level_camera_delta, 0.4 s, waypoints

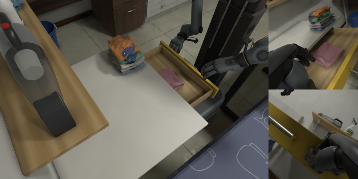R 236 842 847, -43 69 -57, -41 -72 -56, 0, tips 38 63 102, 25 42 64, 6 39 63, -13 37 58. L 381 696 593, -12 97 21, 99 10 10, 75, tips 17 -1 124, 28 -92 125, 6 -92 124, -17 -92 121. Base. Camera 1496, 0 82 57, 100 0 0

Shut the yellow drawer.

R460500470501500499500t499501500i500500500m500502503r500501501 L499501499500500500499t500499500i500500500m500500500r500500500 B500500500
